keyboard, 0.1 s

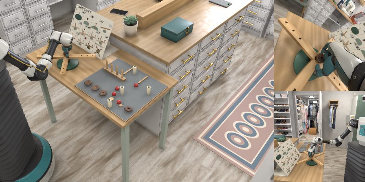R -487 1205 1649, 2 100 0, -36 1 93, 29, tips 16 16 107, 16 78 108, 6 44 74, -10 40 66, -21 39 59. Base. Camera 2088, 1 69 73, 100 -2 0

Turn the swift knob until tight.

> a1 q11
